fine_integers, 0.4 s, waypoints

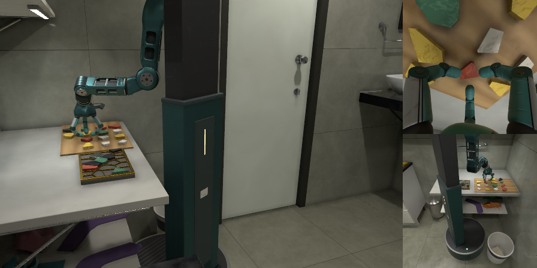R 367 152 35, 0 0 -100, -88 48 0, 38, tips 0 -27 136, 24 14 136, -24 14 137. Base. Camera -887 925 470, 59 -75 -29, -78 -62 1
36728,15182,3469,-16079,26957,15,3787,0,-2700,13597,2383,1376,13650,-2354,1359,13669,0,0,0

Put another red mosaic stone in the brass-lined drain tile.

36739,15212,1887,-16074,26938,20,3829,0,-2624,13595,2285,1333,13646,-2187,1278,13672,9,-5,5
